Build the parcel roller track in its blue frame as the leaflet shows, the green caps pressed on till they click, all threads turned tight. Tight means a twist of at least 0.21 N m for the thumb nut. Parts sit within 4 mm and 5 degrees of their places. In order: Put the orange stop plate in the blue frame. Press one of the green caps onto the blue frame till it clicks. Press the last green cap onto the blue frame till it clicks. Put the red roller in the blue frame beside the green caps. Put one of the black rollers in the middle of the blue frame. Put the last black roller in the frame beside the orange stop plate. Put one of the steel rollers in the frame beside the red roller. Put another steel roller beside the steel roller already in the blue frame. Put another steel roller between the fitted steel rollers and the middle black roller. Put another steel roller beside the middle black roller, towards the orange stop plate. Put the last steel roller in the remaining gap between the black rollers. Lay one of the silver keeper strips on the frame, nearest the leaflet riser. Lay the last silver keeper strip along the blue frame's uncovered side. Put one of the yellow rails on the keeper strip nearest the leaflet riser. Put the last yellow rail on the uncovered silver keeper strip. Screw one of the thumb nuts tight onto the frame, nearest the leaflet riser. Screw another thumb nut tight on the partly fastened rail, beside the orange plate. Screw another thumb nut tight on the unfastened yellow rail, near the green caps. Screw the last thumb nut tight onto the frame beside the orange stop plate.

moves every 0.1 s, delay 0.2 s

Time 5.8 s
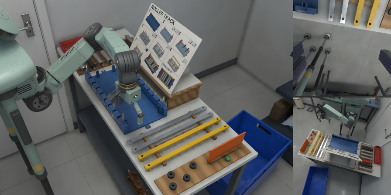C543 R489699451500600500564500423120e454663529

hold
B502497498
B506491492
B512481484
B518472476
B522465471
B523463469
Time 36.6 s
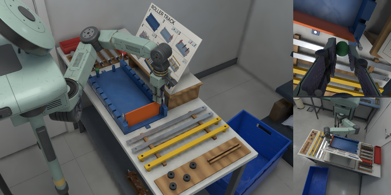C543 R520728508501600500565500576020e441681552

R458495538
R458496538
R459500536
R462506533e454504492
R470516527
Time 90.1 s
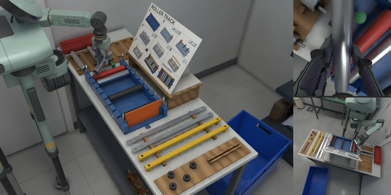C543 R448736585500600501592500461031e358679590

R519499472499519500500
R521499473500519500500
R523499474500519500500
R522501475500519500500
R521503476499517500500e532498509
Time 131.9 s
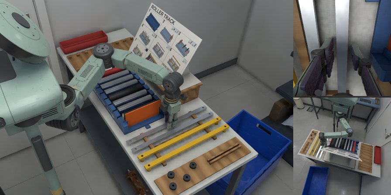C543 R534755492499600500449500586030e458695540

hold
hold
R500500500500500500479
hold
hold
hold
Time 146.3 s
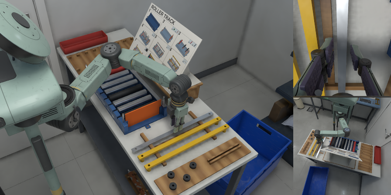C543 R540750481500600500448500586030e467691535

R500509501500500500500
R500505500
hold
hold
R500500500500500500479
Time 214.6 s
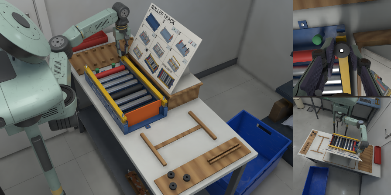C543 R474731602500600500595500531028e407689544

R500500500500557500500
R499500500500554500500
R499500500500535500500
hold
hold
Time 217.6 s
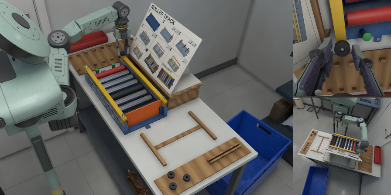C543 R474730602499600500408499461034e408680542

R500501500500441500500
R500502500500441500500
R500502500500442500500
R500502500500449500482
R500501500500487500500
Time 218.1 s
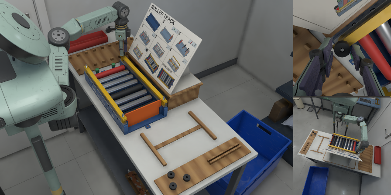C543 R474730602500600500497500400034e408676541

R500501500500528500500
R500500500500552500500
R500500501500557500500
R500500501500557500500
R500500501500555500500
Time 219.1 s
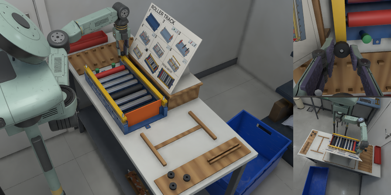C543 R474731602500600500407500464027e407680542

R501500501500557500500
R501500501500556500500
R501500501499557500500
R501500500499556500500
R501500500500557500500
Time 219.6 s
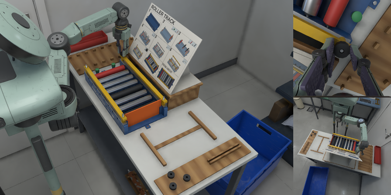C543 R474731602499600500419499558027e407683543

R501500500500557499500
R501500500499556499500
R501500500499551500500
R501500500500544500500
R500500499500535500500
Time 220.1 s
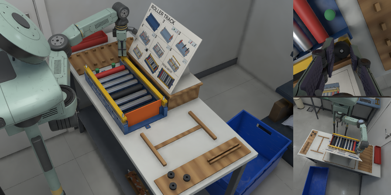C543 R474731602500600500505500600028e407686544

R500501500500525500500
R499501500499513500500
hold
R499500501500501500500
hold
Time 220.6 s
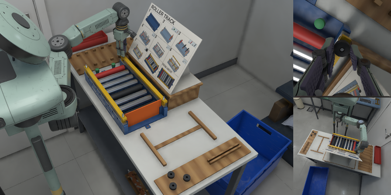C543 R474731602500600500548500587027e407688544

R499500501500502500500
R499500501500510500500
R499500501500518500500
R499500501500522501500
R499501501501521501500
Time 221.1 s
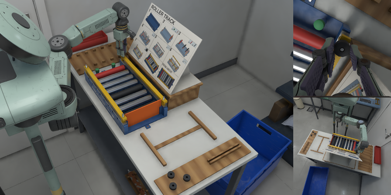C543 R474731602500600500556500583027e407688544

R499501501501514500500
hold
R499500502500502500500
hold
hold
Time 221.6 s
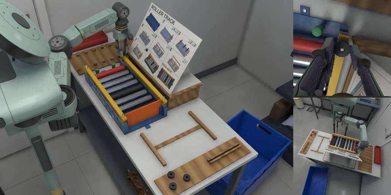C543 R474731602500600500573500568028e407688544

R500500500500500500500
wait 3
R500500500500500500510
R500500500500500500507
hold
R500500500
hold
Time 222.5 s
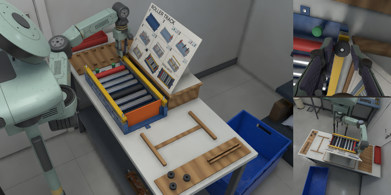C543 R474731602500600500574500568034e407688544

hold
R502492494500499500500
R504484484500496500500
R508485469500492500500
R512493456500488500500
R514499448500486500500
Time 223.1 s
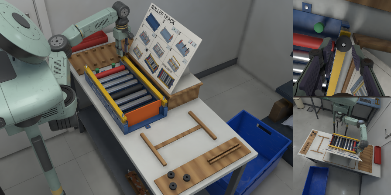C543 R475728599500600500572500569035e406687544

R515499445500485500500
R515500444499485500500
R516500444499485500500
R516501444499485500500
R516500445499485500500
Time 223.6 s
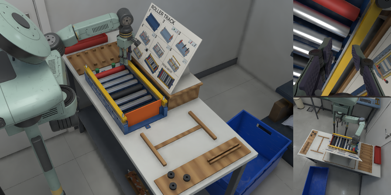C543 R482726574500600501553499585035e399683541

R518501443499484500500
R518501445499485500500
R518501444499485500500
R518501444498484499500e518495502
R518502446499485499500e522501505
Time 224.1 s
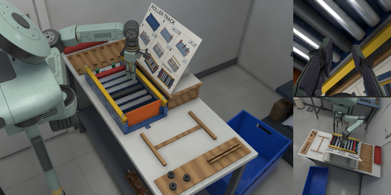C543 R490726545500600501529499596035e401677539

R520503444499485500500e528499505
R520503445499485500500e534502505
R520502445499484500500e537502504
R520503446499484500500e542507505
R521503448500485500500e545503501
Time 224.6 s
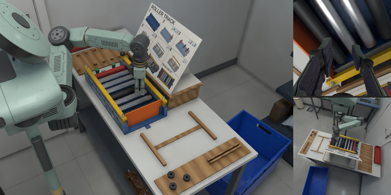C543 R500727516500600501502499600035e414675541

R522504446500485500500e550507500
R522504448499485500500e548500494
R523505447499484499500e552501490
R524506448500484499500e553503487
R525506448499484499500e553502482
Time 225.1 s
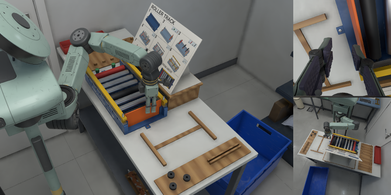C543 R511729489499600500474500597035e438676541

R525506450499485500500e553506480
R526506449499484500500e553505475
R527507449500484499500e548498470
R527508450500485499500e546503468
R526507451500485499500e546511467
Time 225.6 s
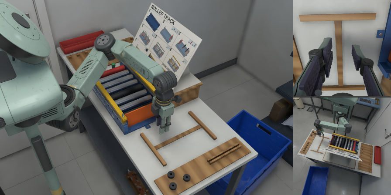C543 R524732462499600500448500586035e466678531

R527508451499485499500e542508464
R528508450500484499500e538501459
R527509451500485499500
R526510453500485499500
R521515463499488499500
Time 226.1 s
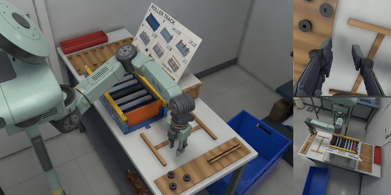C543 R538736436499600500427499568035e489680512

R516519472499491499500
R509520485
R504518493500498499500
R501511499
hold
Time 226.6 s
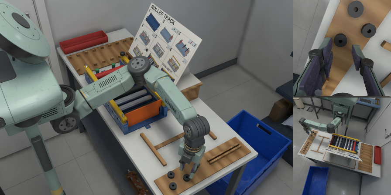C543 R547744418499600500415499553035e501682495

hold
R501499501
R501501501
R501507501499500500500
R500513500
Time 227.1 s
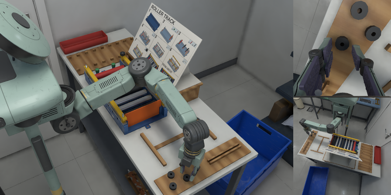C543 R548747418500600500415500553035e501683495

R500516500
R500515500
R500510500
R500506500
hold
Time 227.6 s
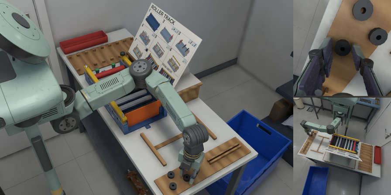C543 R548754418500600499415500553035e502686496

hold
R500500500500500500482
hold
hold
hold
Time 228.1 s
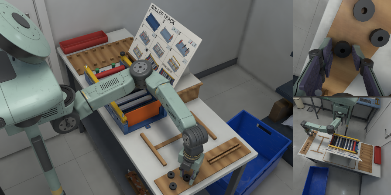C543 R548755418500600499415500553033e502687496

hold
hold
hold
hold
R499486503500499500500
R498472508500498500500
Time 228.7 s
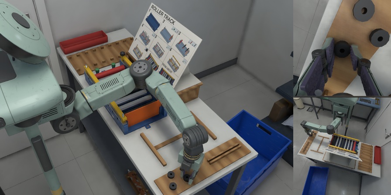C543 R548755418500600499415500553028e502687496

R494467522500493500500
R491472538500488500500
R488479550500483500500e471488538
R486485554500482501500e469494540
R485489556501482501500e470506540
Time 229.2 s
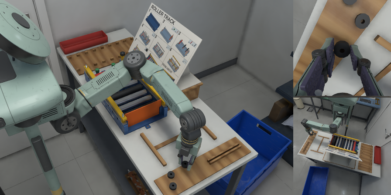C543 R545742429501600499409501542028e496680503

R486489556501482501500e468507538
R487490556500481501500e464501534
R486489556500481501500e461496531
R486489556500481501500
R486489557501482501500
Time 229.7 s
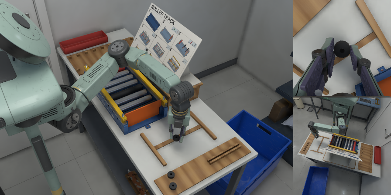C543 R538736458501600499401501510028e478680523

R486489556501482501500
R486488557501481500500
R486489555500482500500e461498516
R486488556500482500500e462500514
R486489554500482501500
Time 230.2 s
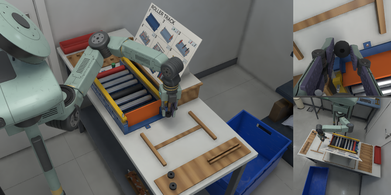C543 R530730487500600500403500477028e457677535

R487490553500482501500
R489492547501484500500
R490494541501487500500
R493498529501491500500
R495502520500494500500
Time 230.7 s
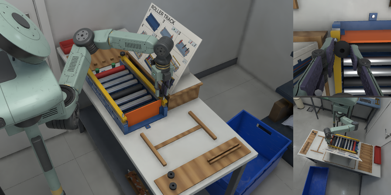C543 R523725514500600499414500449028e439676541

R498503510500497500500
hold
hold
R500499499501500500500
hold
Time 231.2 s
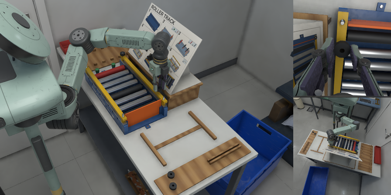C543 R522725521500600499418500442028e434677541

R501500498500499500500
R506501491500495500500
R512501484500492500500
R514501481500491500500
R512501484500492500500e515500497
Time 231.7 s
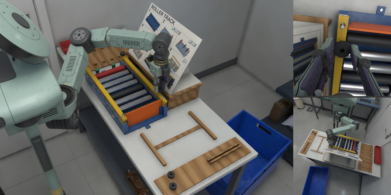C543 R523725519500600500421500438028e435676541

R508501489500494500500e510500498
R504501494
R501502498500499500500
R500504499
R500505500
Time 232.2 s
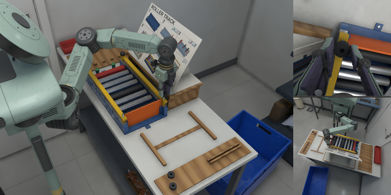C543 R528726513500600500428500431028e442674539

R500506500
hold
hold
R500500500
hold
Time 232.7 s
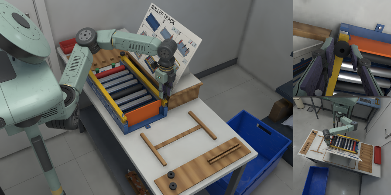C543 R528728512500600500428500431028e442675539

hold
R500503500
R500505500
R500506500
R500505500
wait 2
R501502501500522500505
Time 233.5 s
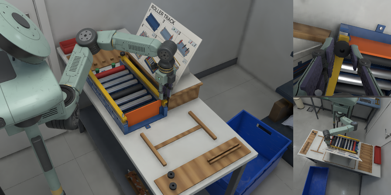C543 R528730512500600500428500431028e442676540

R501502501500545500500
R501502501500556500500
R501502500500557500500e504520506
R501501500500556500500
R501501500500556500500
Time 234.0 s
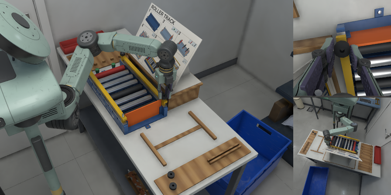C543 R528730512500600500403500474028e443680541

R501501500500558500500e502506501
R501501500500557500500e500501500
R501501500500557500500
R501501500500557500500e502502500
R501501500500556500500e500497499
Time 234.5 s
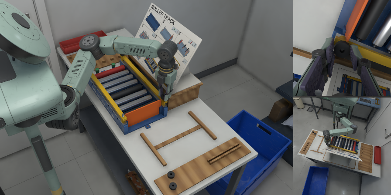C543 R528730512500600500420500559028e444685542

R501501500500556500500
R501501500500557500500e500500500
R500501500500557500500e499498500
R500501500500556500500
R500501500500557500500e501501500
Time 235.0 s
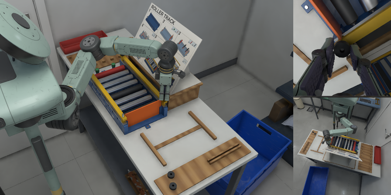C543 R528730512500600500519500598028e445686542

R500501500500556500500e500497499
R500501500500556500500
R500501500500556500500e501501500
R500501500500556500500e500496499
R500501500500556500500
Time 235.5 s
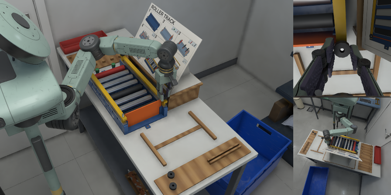C543 R528730512500600500593500536028e445687543

R500500500500556500500e499496499
R500500500500556500500
R500500501500557500500e501504501
R500500501500556500500e499499500
R500500501500557500500e500497499
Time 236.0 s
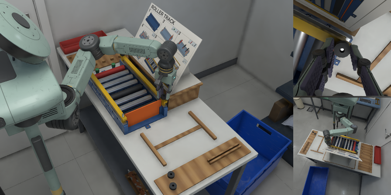C543 R528730512500600500580500440028e444686543

R500500501501557500500
R500500501500553500500
R500500501500534500500
hold
hold
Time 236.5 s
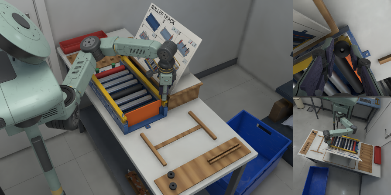C543 R527730512500600500494500400027e445688543

R500500500500500500500
hold
R500500500500497500510
R501500500500477500507
R501499500500456500500
R501498500501444500500
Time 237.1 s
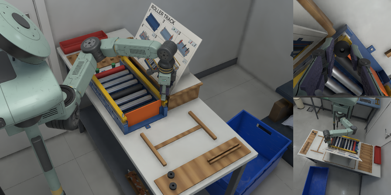C543 R527730512500600500484500401029e445689543

R500498500500442500500
R500498500500442499500e494480495
R500498500500442500500
R500498499500443500500
R500499500500443500500
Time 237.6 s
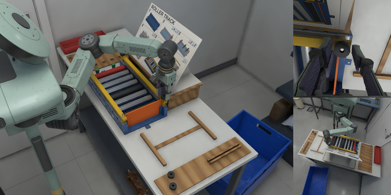C543 R528729512500600500568500427035e443682541

R500500501500443500500e499496499
R500499500500442499500
R500500500500442499500e500505502
R499500500500443500500
R500501500499443500500e501503501
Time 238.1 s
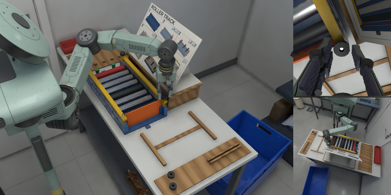C543 R528729512500600500599500510035e442676540

R500500500500443500500e501500500
R500500500500442500500e501500500
R500500500500442500500e501501500
R500500500500443500500e500501500
R500500500500443500500e501504501
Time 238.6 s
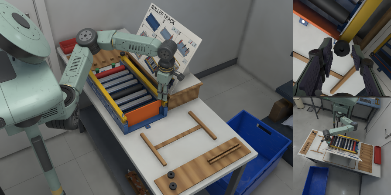C543 R528729512500600500542500591035e442676540

R500499500500443500500e500497499
R500500500500442500500e501503501
R500500500500443500500e500500500
R500501500500443500500e501502501
R500500500500442500500e500499500
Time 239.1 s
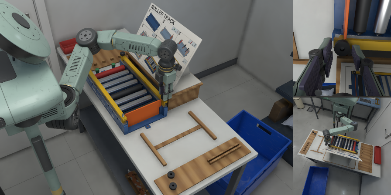C543 R528729512500600500436500577035e442676540

R500500499500442500500e500498499
R500501500500442500500e500501500
R500501500500442500500e500498499
R500502500500442500500
R500502500500450500488
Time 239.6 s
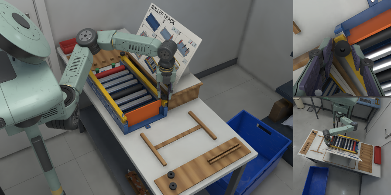C543 R528729512500600500400500496035e442676540

R500502500500489500500
R500501500500531500500
R500501500500553500500
R500501501500558500500e505523508
R500501501500558500500
